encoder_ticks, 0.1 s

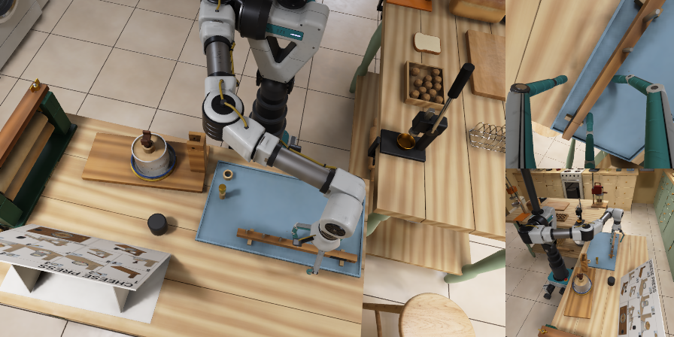R joints 93 -14 -92 64 89 -88 -105, 582 253 35, 0 0 -100, -100 -7 0, 101, tips 0 -58 200, 49 28 199, -49 28 199. Torso joints 289. Base. Camera 934 81 1079, -48 -6 -88, -26 96 8
3106,1885,1000,2776,3060,1050,848,101,0,-58,200,49,28,199,-49,28,199,289,0,0,2048

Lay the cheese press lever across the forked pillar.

3106,1889,1000,2782,3060,1050,850,102,0,-58,200,50,28,199,-50,29,199,289,0,0,2048
